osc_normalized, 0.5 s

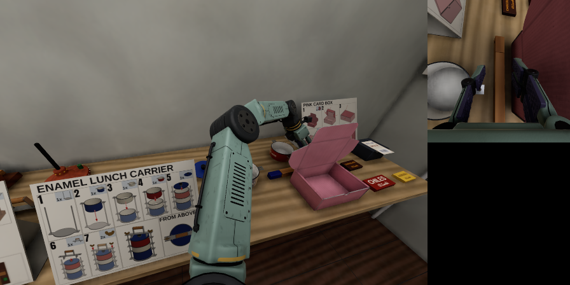R 802 -451 136, -3 -62 -78, -94 -25 23, 48. Base. Camera 244 0 564, 81 0 -58, 0 -100 0

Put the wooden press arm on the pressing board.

[-0.036, -0.093, -0.286, 0.000, 0.000, 0.000, 0.21, 0.000, 0.000, 0.000]
